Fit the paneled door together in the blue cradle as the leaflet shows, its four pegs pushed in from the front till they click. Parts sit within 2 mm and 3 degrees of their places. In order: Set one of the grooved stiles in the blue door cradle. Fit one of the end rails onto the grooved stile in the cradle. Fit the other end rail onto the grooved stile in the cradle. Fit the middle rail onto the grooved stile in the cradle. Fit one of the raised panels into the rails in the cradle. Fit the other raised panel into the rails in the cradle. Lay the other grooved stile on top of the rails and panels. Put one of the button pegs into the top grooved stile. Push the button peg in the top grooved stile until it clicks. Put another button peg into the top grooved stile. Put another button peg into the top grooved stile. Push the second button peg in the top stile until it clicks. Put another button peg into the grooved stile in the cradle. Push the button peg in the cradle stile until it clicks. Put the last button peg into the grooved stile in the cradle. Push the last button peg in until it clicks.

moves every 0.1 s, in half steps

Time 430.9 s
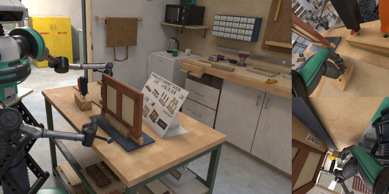C522 R441653537498462592470588536039t515520624i524574625m506574626r490540566l479539560e374617456 L438659644501600500504500600008t514466624i524443626m506443625r490459558l479459552e366605640

L500466500
L500462500t501491498r499499499l500499499
L500460500
L498468501r500499499
Lt502491497r500499499
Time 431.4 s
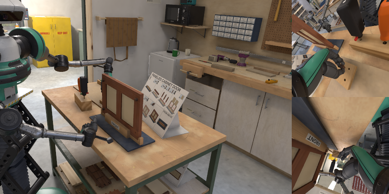C522 R441653537498462592470588536039t515520624i524574625m506574626r490540566l479539560e374617456 L438650644501600500504500600008t514466625i524443626m506443625r490458556l478458551e365603642

Lt502490497
hold
Lm500503498
hold
R500496500t500497500i500503500m501503500 L501498496
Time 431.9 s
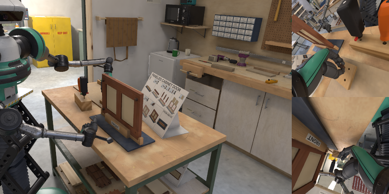C522 R441653537498462592470588536039t515520624i524574625m506574626r490540566l479539560e374617456 L438650644501600500504500600007t514466624i524443626m506443624r490457556l478458551e365603642

R506482498497496492500 L497490478501502496500
R512464498496494487500 L491480455503506490500e465506508
R516444499493490479500 L485470431506510485500
R520430497491486473500 L481464413507514483500
R524422496490486470500 L474466403509516482500
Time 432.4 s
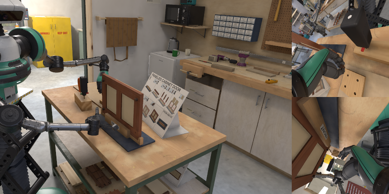C522 R444640537484469594483594529045t515517624i524577625m507577626r490540566l479539560e377612454 L435643628512599505512494599007t514466624i524443626m506443624r490457556l478458551e356605643

R527422497489484468500 L466470400511516482500
R527426499489484468500 L454480402515516482500
R525430500489484468500 L448492408520514483500
R525434500489484468500 L456502414518512479500
R525436500489484468500 L472508417513512477500
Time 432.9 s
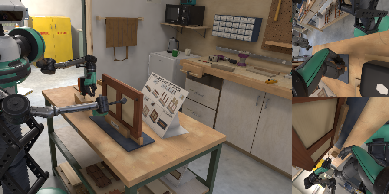C522 R450624536465484592507598519045t515517624i524577625m507577626r490540566l479539560e386601453 L425640606529594517521476595007t514466624i524443626m506443624r490457556l478458551e343609641

R525440500489484468500 L497514423507510472500
R525442500489484468500e527450506 L518516428504510467500
R525444500489484468500 L531518430500510464500
R523446501489486468500 L537518428500510462500e495530472
R523448501489486468500 L538518430500508462500
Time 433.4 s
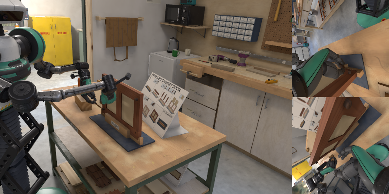C522 R456608536450509586536592512045t515517624i524577625m507577626r490540566l479539560e393589455 L432645584560578517520465591007t514466624i524443626m506443624r490457556l478458551e340615637

R523450501489484468500 L538520430499508460500
R523454501489484468500 L540520430499510460500
R522456501489484468500 L541520429500508462500
R522456501489484468500 L544520424499504466500e507542447
R523458501489486468500 L548520416500500468500e512548430
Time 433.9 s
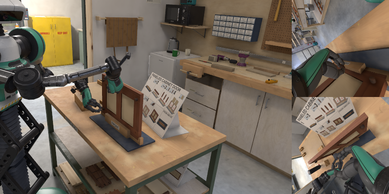C522 R462597536444533576561579510045t515517624i524577625m507577626r490540566l479539560e397577460 L444649564583554514512459590007t514466624i524443626m506443624r490457556l478458551e341624626

R523460501488486466500 L551518409503496472500e519550413
R522460501488484466500 L551516407502492474500e522546404
R521464499487484468500 L543514420502492480500e519534413
R520468502487484468500 L533510436502492487500i499508497m500502499
R520468502489484468500 L531508447501492489500
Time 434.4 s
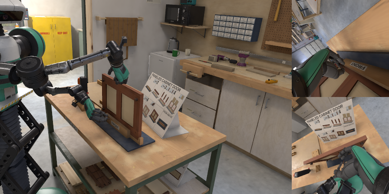C522 R468588535447558562580558514045t515517624i524577625m507577626r490540566l479539560e399568465 L455651544590538521497456590007t514466624i525444626m506443624r490457556l478458551e346634604

R520472502489484468500 L531510447501492489500
R520474502489486468500 L538510432504490486500e534508438
R520476502489486468500 L550510416507486483500e557500436
R519478500489484468500 L557506418513482483500e570492432
R519480500489484468500 L558500428518480483500e575484428
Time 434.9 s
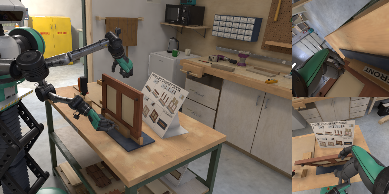C522 R474582535460578549591534522045t515517624i524577625m507577626r490540566l479539560e400562467 L468653525591523535479451585007t514466624i525444626m506443624r490457556l478458551e357635586

R520482502489484468500 L557494438521478487500e579474429
R518484502489484468500 L556490447523476488500e586460431
R518486502489484468500 L554488452524476490500t503490497i498507498e588448430
R517490501488486466500 L551488457524478490500e582440430
R519492500488486466500 L542490467521482493500e565440438
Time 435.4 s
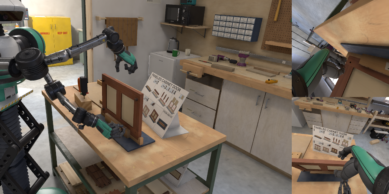C522 R480580535480592535594508533045t515517624i524577625m507577626r490540566l479539560e400560466 L482650513582504557457438566007t515466624i525444626m506443624r490457556l478458551e379624567

R517494501491484467500 L530490477515486495500e546448449
R516496503491484467500 L518494490e524468471
R515502501489484468500 L506498498
R515506501489484468500 L501500502500500500500
R516512503489484468500 L498500501
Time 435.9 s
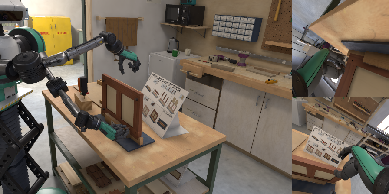C522 R485580535504597524587484548045t515517624i524577625m507577626r490540566l479539560e399562462 L485649511579499561453436561007t515466624i525444626m506443624r490457556l478458551e386616559

R517516501490486470500
R516518499490486472500
R513516500492488477500
R507514502494492483500e499506490
R504506501497496491500 Li497508497m500502500
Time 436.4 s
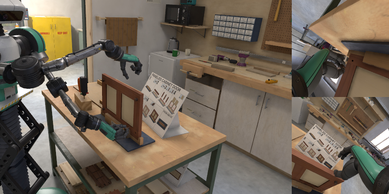C522 R490585535522596519576471558045t515517624i524577625m507577626r490540566l479539560e398566459 L485649511580499561453436561007t515466624i525444626m506443624r490457556l478458551e386616559

R500500500
hold
hold
R500502500 L500500500
R500512500e503540509 L500512500e498516501
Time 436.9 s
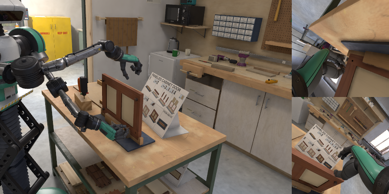C522 R490585534523596519576471558045t515517624i524577625m507577626r490540566l479539560e398566458 L485649511580499561453436561007t515466624i524443626m506443625r490457556l478458551e386616559

R500528500e505580520 L500528500e496536499
R502546499e505602526 L498544501e494554500
R504542499e505594526 L502540499e496556499
R500532500e504576524 L502530499e496546499
Re499550523 Le496526499
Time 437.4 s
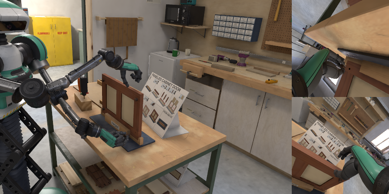C522 R490595534522596519576471558045t515517624i524577625m507577626r490540566l479539560e399588464 L485659511580500561453436561007t515466624i524443626m506443625r490457556l478458551e385628559

hold
hold
hold
hold
R500514500 L508504506
